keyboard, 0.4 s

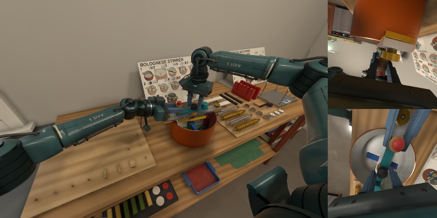R 136 321 466, 1 100 -1, -78 1 63, 36. L 60 314 440, 89 25 39, -40 0 92, 24. Base. Head -24 36. Camera 478, 0 59 81, 100 0 0

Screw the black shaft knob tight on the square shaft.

R> q19 x19 L> x5
